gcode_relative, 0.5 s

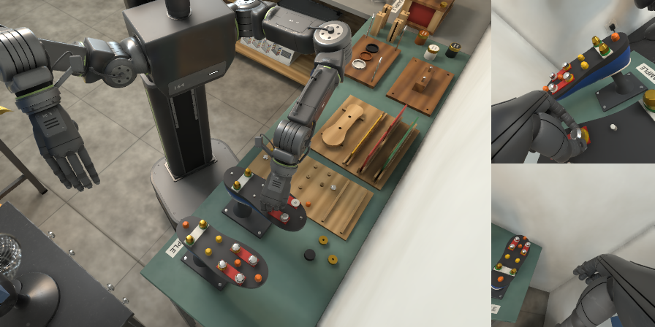R 434 -368 476, 0 0 -100, 100 0 0, 81, tips 13 -10 103, 18 89 104, 3 90 105, -11 90 102, -24 88 86. L 573 -36 198, -1 3 -100, -60 80 3, 5, tips 13 -27 104, 13 -52 105, 5 -38 53, -8 -34 48, -18 -35 43. Base. Camera 891 -315 1015, -47 30 -83, 52 85 2

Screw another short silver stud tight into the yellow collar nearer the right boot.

T1 G91 G1 X0.3 Y-0.7 Z-0.3
T2 G91 G1 X0.2 Y-0.3 Z0.1 A-0.3 B0.1 C-21.3 S0.0
T2 M100 (thumb) 0.1 7.2 2.6
T2 M100 (index) -0.6 -6.3 2.0
T2 M100 (ring) 0.0 -0.9 -1.2
